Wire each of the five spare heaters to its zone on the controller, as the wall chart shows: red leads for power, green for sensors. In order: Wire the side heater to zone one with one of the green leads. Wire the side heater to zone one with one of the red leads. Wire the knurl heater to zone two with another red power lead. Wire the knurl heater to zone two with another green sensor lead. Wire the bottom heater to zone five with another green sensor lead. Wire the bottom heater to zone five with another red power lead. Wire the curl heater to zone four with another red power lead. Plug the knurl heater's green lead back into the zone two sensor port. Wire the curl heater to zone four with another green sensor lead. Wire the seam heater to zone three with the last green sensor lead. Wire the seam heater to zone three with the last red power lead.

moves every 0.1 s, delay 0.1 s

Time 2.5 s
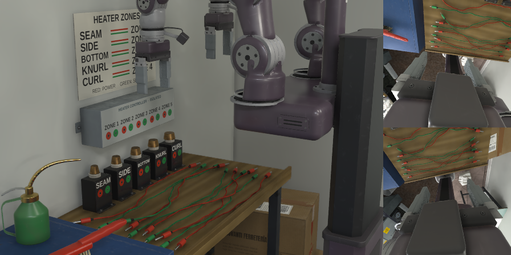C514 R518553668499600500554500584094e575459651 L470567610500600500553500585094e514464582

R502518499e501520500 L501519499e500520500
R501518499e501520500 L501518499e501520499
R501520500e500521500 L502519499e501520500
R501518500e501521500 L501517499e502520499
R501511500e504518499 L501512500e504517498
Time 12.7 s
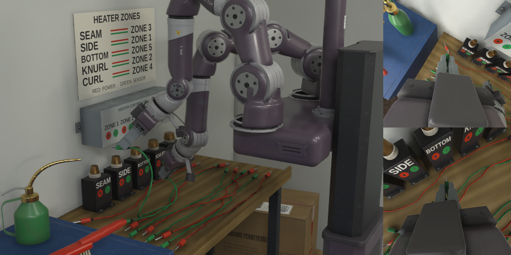C514 R469646662453571552574499568010e513539634 L448601605432571517523499597009e500491588

R469506492499483501500 L493499515500517500500
R470508502499484501500 L489507517500516500500
R477506506499489500500 L491509514500512500500
R486503505500493500500 L495506509500507500500
R495500503 L499502504501503500500
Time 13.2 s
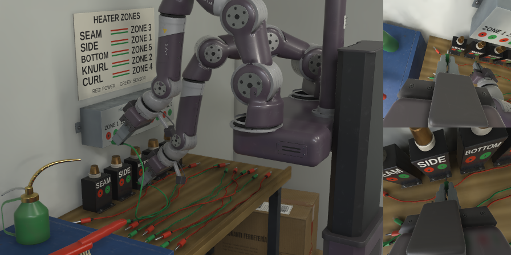C514 R454650660441572537554500584010e511544640 L443602612439572534548500588009e495494586

R501499501500499501500 L502499501
hold
R501499501
hold
hold
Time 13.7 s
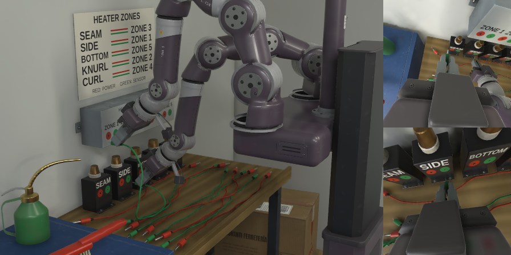C514 R453650660440571536552500586010e511544641 L443602613440571535550499587009e494494586

hold
L502499500
hold
hold
hold
